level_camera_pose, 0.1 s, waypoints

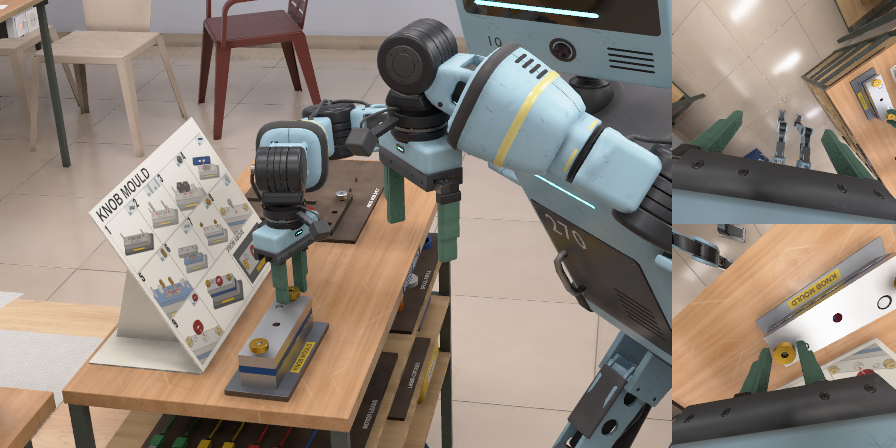R -116 838 1575, 0 100 1, -58 1 -81, 36. L 69 555 1174, -1 100 0, -43 0 90, 110. Base. Camera 920, -2 42 91, 100 5 0
R471709644500600501442501419036 L517639543499600500457500590110 B500500500

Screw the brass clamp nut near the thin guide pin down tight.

R471709644500600500524500403036 L517639543500600500457500590110
